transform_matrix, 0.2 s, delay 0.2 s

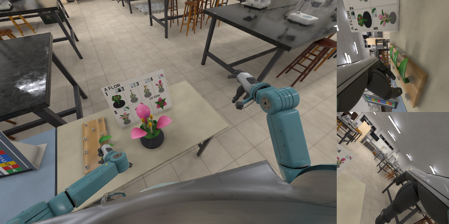R 442 -400 1146, 47 -9 -88, 87 -15 47, 96, tips 15 -12 123, 21 106 124, 4 106 125. L 378 304 839, -6 74 -67, -99 -13 -6, 15, tips 15 -25 124, 16 -68 125, 6 -43 74. Base. Head -13 53. Camera 95 -17 1537, 58 -13 -80, -23 -97 0
right matrix: 0.175 0.867 0.466 0.442 0.985 -0.150 -0.090 -0.400 -0.008 0.475 -0.880 1.146; gripper: 0.096; thumb: 0.015 -0.012 0.123; index: 0.021 0.106 0.124; middle: 0.004 0.106 0.125
left matrix: 0.136 -0.989 -0.058 0.378 -0.655 -0.133 0.743 0.304 -0.743 -0.063 -0.666 0.839; gripper: 0.015; thumb: 0.015 -0.025 0.124; index: 0.016 -0.068 0.125; middle: 0.006 -0.043 0.074
base: 0.000 0.000 0.000
head: -0.228 0.932

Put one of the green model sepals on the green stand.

left matrix: 0.135 -0.989 -0.057 0.378 -0.656 -0.132 0.743 0.305 -0.742 -0.063 -0.667 0.832; gripper: 0.016; middle: 0.006 -0.044 0.074
